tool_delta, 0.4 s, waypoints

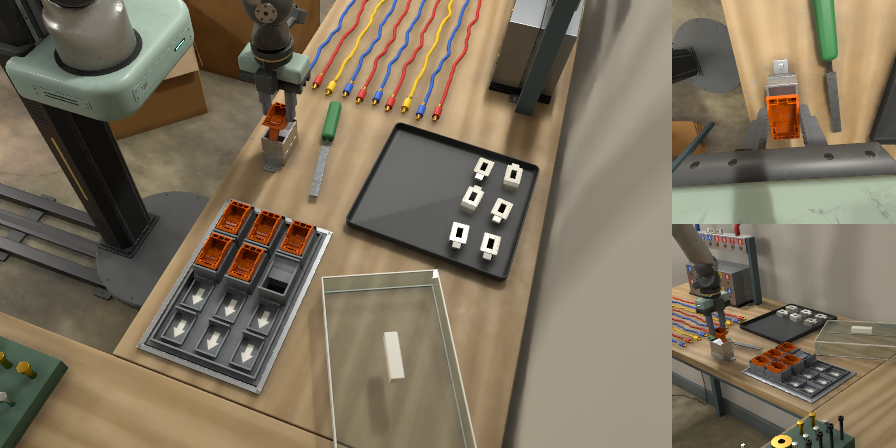R -91 712 749, 1 100 -1, 94 -1 -35, 36. Base. Camera 814, 1 82 57, 100 -2 0

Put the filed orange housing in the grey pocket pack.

R445523460498500500495
